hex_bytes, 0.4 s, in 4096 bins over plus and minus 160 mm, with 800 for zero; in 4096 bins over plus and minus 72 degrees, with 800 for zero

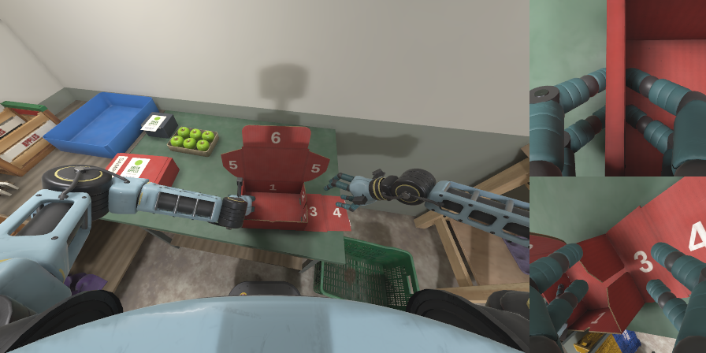R 243 524 300, -44 81 39, 61 59 -52, 55, tips 19 -36 131, 19 35 131, -19 35 131, -19 -36 131. L -87 610 310, -2 83 56, 100 6 -5, 4, tips 19 11 127, 19 -9 128, -19 -8 127, -19 12 127. Base. Head 0 55. Camera 641, 0 82 58, 100 0 0

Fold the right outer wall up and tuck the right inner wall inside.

8D1A6C7E18746BB68AAF08008477FD8007A37F48007B47F580085F7F47FE8037FC800800800FFF800800800800800800800800800800800800800800800800800
